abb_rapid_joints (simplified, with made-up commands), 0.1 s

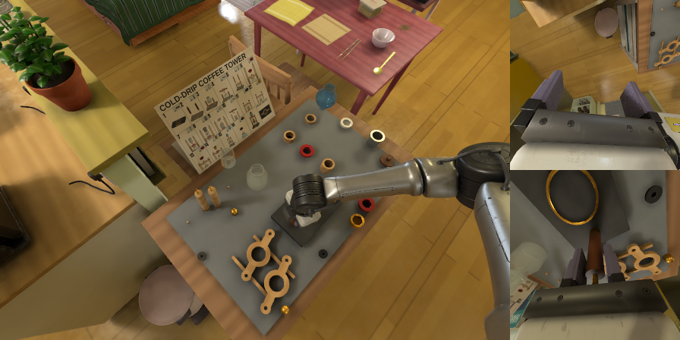R joints 64 44 -105 112 -122 68 -23, 393 -189 124, 0 0 -100, -99 -17 0, 30. L joints 22 112 -8 115 115 -95 21, 331 498 570, 0 0 -100, 0 -100 0, 94. Torso joints 750. Base. Head -15 63. Camera 221 -16 839, 43 -11 -89, -25 -97 0
T_ROB_R: MoveAbsJ [63.9,43.8,-104.8,111.6,-121.7,68.1,-23.4], v10, fine, tool0;
T_ROB_R: g_MoveTo 29.5;
T_ROB_L: MoveAbsJ [22.1,111.7,-8.1,115.2,114.6,-94.5,20.6], v10, fine, tool0;
T_ROB_L: g_MoveTo 94.0;
Set_torso [749.8];
Set_base [0.0,0.0,0.0];
Set_head [-14.6,63.3];

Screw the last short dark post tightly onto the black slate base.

T_ROB_R: MoveAbsJ [68.4,42.8,-110.6,111.6,-120.3,65.0,-48.2], v300, fine, tool0;
T_ROB_L: MoveAbsJ [22.0,111.7,-8.0,115.2,114.7,-94.6,20.6], v10, fine, tool0;
Set_base [0.0,0.1,0.0];
Set_head [-14.4,63.3];
